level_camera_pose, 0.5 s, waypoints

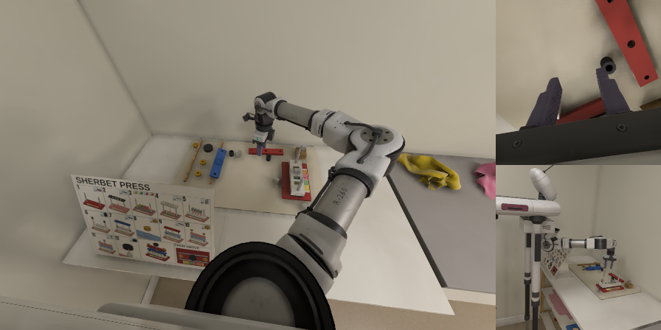R 61 546 551, -1 100 0, 40 1 92, 44. Base. Head 7 50. Camera 1461, 0 77 64, 100 0 0
R515636388499600500540501592044 B500500500 E500500

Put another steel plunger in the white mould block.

R491644401500600500556500583043
